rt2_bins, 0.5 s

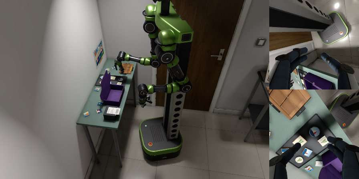R 391 -381 987, 1 3 -100, -56 83 2, 71, tips 0 -45 146, 12 43 147, -12 43 147. L 199 152 1022, -36 -49 -80, 54 59 -60, 36, tips 0 27 146, 12 -26 147, -12 -26 147. Base. Camera 438 1363 2364, -8 -72 -69, -99 16 -4

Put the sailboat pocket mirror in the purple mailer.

0 127 128 117 127 129 128 112 128 128 128 128 128 128 128 128 128 128 128 128 128 128 128 181 128 128 128 128 128 128 128 128 128 128 128 128
